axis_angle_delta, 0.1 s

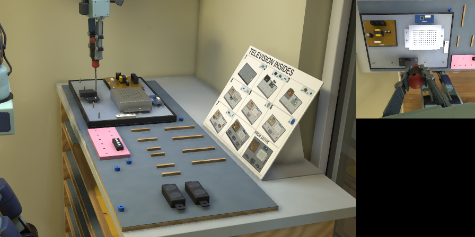R 384 218 212, 0 0 -100, 24 -97 0, 30. Base. Camera 57 -1533 644, 32 88 -35, 95 -32 4

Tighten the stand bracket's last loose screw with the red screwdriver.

position: -0.1 0.0 0.1; rotation: 0.00 0.00 1.00 26.4; gripper: 1.6
base: 0.0 0.0 0.0
